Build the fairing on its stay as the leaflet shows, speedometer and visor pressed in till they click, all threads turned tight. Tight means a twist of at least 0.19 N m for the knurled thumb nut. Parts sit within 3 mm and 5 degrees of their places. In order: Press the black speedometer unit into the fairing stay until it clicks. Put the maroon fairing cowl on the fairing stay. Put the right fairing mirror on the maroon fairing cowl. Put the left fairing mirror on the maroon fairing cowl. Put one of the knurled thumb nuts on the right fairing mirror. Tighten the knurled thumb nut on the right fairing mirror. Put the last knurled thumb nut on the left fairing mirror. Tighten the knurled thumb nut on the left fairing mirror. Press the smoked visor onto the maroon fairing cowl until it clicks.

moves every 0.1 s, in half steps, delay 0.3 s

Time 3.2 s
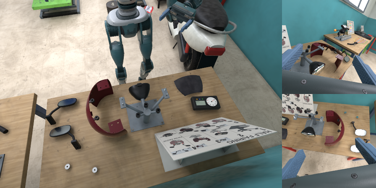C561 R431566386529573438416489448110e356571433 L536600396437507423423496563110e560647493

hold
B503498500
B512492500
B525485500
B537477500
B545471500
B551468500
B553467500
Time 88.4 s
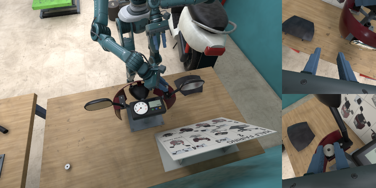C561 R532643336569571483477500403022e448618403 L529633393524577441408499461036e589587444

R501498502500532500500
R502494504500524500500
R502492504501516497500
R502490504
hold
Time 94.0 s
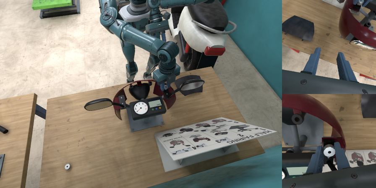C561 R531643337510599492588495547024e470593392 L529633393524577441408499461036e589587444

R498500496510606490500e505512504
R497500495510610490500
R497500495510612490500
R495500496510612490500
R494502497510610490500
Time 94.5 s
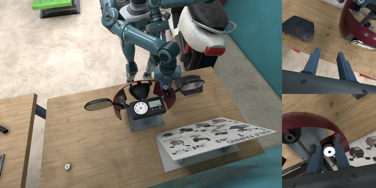C561 R531643337509599492597489478025e471594393 L529633393524577441408499461036e589587444

R495502498510610490500
R493502499510612490500e498518505
R494502501510612490500
R496502500510612490500
R496500502511612492500
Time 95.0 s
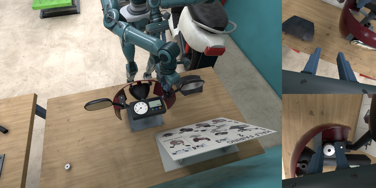C561 R531643336510599492533489406024e472596394 L529633393524577441408499461036e589587444

R496500502511612492500
R496500502511610492500
R498500501510610490500e509514509
R499500503512612489500
R501500502512612489500
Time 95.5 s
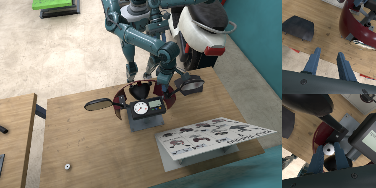C561 R531644337510599492438499421023e473599395 L529633393524577441408499461036e589587444

R501498502512610489500e503502501
R501498502512610489500
R502498499511612487500e499498498
R502498499511612487500
R502498499511610487500
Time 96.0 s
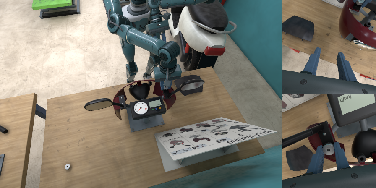C561 R531644337509599492401510510023e475601396 L529633393524577441408499461036e589587444

R504498498512610489500e503496501
R503498496510612490500
R503498496509612488500e500496496
R503498496508604489500
R503498496505566493500
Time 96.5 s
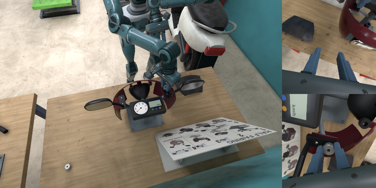C561 R531644337509599493456511589023e477600396 L529633393524577441408499461036e589587444

R503498496503526496500
hold
hold
R503498496497498499514
hold
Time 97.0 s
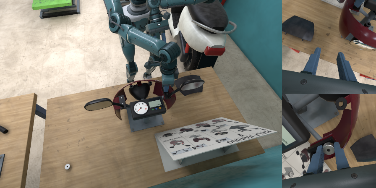C561 R531644337510599493505506600023e477600397 L529633393524577441408499461036e589587444

hold
hold
R498500501498492501500
R498502501496456505500
R499502503492418506500
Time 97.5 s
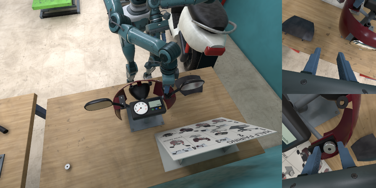C561 R532643336510599492505507600037e477600396 L529633393524577441408499461036e589587444

R499500503489398508500
R499500503489392508500
R501500502490392510500
R499500503490392510500
R499500503490392510500
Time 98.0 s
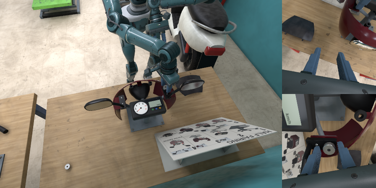C561 R531644337510599492440513579037e474599395 L529633393524577441408499461036e589587444

R498500501489392508500
R498500501489392508500
R496502502490392510500
R498500501490392510500
R498500501489392508500
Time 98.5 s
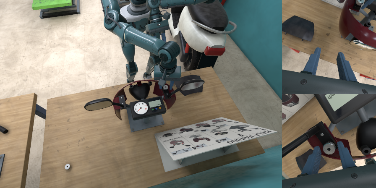C561 R531643337510599492401510494037e472596394 L529633393524577441408499461036e589587444

R497500499489392508500e495500498
R497502499489392508500
R500502500490392510500
R499500498490394510500
R497500499490392510500
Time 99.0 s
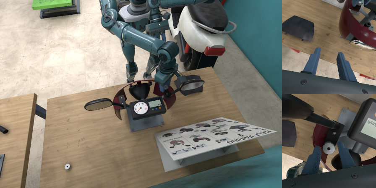C561 R530644337510599492450498414037e470595393 L529633393524577441408499461036e589587444

R496500497489392508500
R501500497489392508500
R501500497490392510500
R502500499490392510500
R501498497489392508500
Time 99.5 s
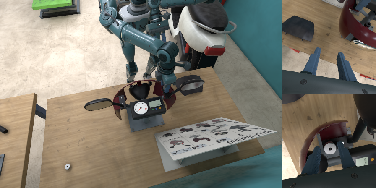C561 R530644336510599491543488411037e469592392 L529633393524577441408499461036e589587444

R501500497489392508500
R499500498491400509500
R500500500495436507500
R502500499496474502500
R500500500500496500500
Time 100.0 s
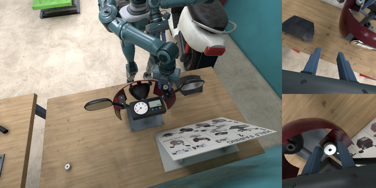C561 R530644336510599492598489485037e469590391 L529633393524577441408499461036e589587444

hold
hold
R500500500500500500483
hold
R500500500
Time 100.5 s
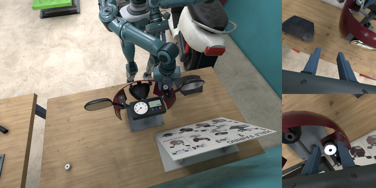C561 R530643336510599492599490496037e469589391 L529633393524577441408499461036e589587444

hold
R496500500500508500500e498506501
R496502500505544497500e500512504
R495502498508584494500
R495502498510604490500
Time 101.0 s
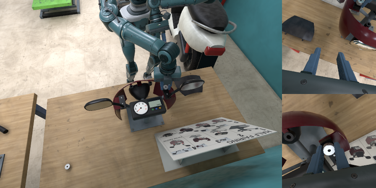C561 R531643336510599492599489495023e470590391 L529633393524577441408499461036e589587444

R496502500510608490500
R494502501510610490500
R494502501511610492500
R494502501511610492500
R495502503511610492500
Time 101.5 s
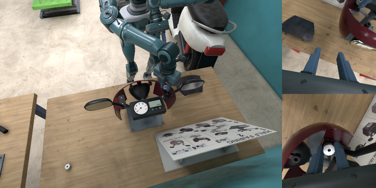C561 R531644336510599492560487421024e470592392 L529633393524577441408499461036e589587444

R495502503511610492500
R495502503511610492500
R497500504511610492500
R497500504511610492500e506516506
R499500503511610492500
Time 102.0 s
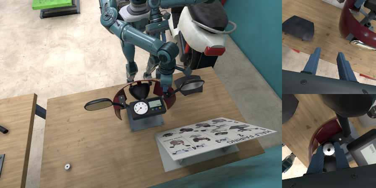C561 R530644336510599492468496406023e470593392 L529633393524577441408499461036e589587444

R499500503513610491500
R499500503512610489500
R499500503512610489500
R500500500512610489500
R500500500513610491500
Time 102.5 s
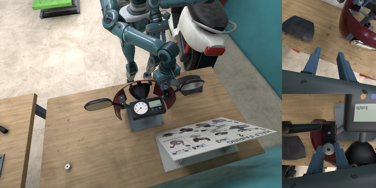C561 R531644337510599492404507474023e471596394 L529633393524577441408499461036e589587444

R500498500511610492500
R500498500510608490500
R499498498510608490500
R499498498510608490500e511512508
R499498498510610490500
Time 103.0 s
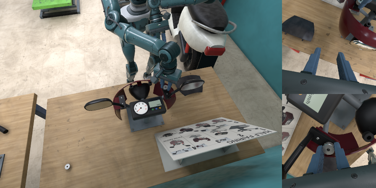C561 R531644337510599492426513566024e473598395 L529633393524577441408499461036e589587444

R499498498510602490500
R499498498506564494500
R499498498502526499500
R499498498500504500500
hold
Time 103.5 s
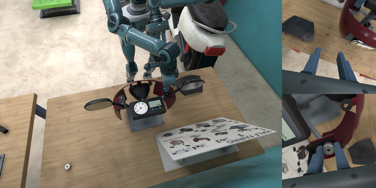C561 R531644337510599492503508600023e476600396 L529633393524577441408499461036e589587444

hold
R499498498500500500514
hold
hold
hold
R501502502498492501500
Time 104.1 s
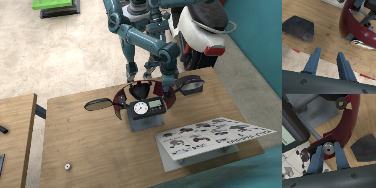C561 R531644336510599493505507600032e476599396 L529633393524577441408499461036e589587444

R501502502495456503500
R501500502490418507500
R501500502489398508500
R499500503490392510500
R498502501490392510500
